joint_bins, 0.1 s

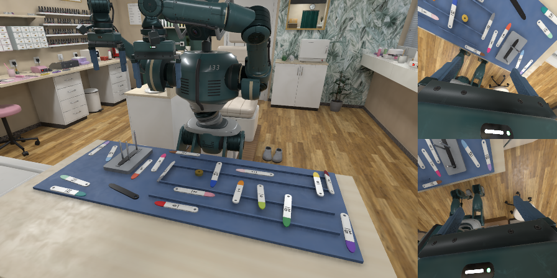R joints 3 123 34 115 -43 103 -139, 285 -304 303, 0 0 -100, 0 -100 0, 110. L joints 130 4 -100 71 -49 97 -99, 419 -35 286, -1 0 -100, 25 -97 -1, 110. Torso joints 352. Base. Camera 1073 310 442, -87 -25 -43, -27 96 0

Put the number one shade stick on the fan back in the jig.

128 128 128 128 128 128 128 255 125 134 130 133 124 129 150 255 128 128 128 128
